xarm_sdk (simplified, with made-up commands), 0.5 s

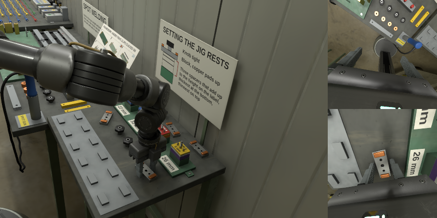R 415 -599 15, 0 0 -100, 98 -21 0, 42. L 352 160 349, 0 0 -100, 0 -100 0, 110. Base. Camera -126 -1008 683, 70 48 -53, 61 -79 10
right.set_servo_cartesian([414.9, -599.0, 14.6, 179.9, -0.2, 77.6])
right.set_gripper_position(327)
left.set_servo_cartesian([351.9, 160.0, 349.2, 180.0, 0.0, 0.0])
left.set_gripper_position(850)
base.move(0.0, 0.0, 0.0)

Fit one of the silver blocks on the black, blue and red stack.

right.set_servo_cartesian([415.2, -599.2, 15.0, 179.9, -0.2, 77.6])
right.set_gripper_position(157)
left.set_servo_cartesian([352.2, 160.0, 349.1, 180.0, 0.0, 0.0])
